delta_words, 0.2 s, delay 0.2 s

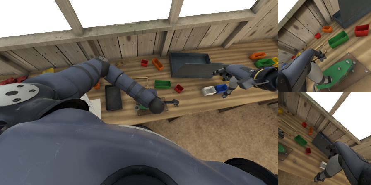R 356 406 225, 0 100 -1, -9 1 100, 71, tips 15 -12 123, 16 104 124, 6 44 75, -10 40 66, -21 39 60. L 84 644 239, 0 100 0, 9 0 -100, 63, tips 15 -7 125, 24 -86 126, 6 -86 126, -10 -41 65, -22 -40 59. Base. Head 20 66. Camera 1588, 0 91 41, 100 0 0

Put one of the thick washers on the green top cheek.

R right 0 tipaway 0 close 1t499500501i500502499m500500500r500500500l500500500 L left 35 up 33 away 51 cw 6t500500500i500500500m500500500r500500500l500500500 B500500500
